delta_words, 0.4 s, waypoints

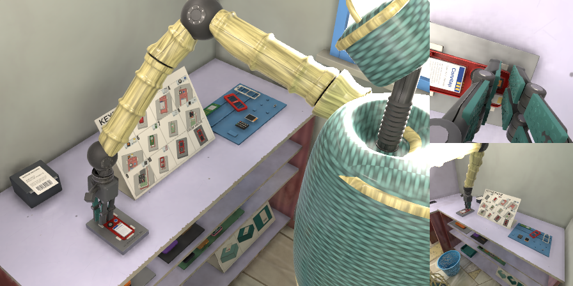R -335 1214 1066, -10 99 -11, -78 -1 63, 13. Camera 1264, 1 65 76, 100 -1 0

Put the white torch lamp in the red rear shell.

R down 1 near 1 close 4
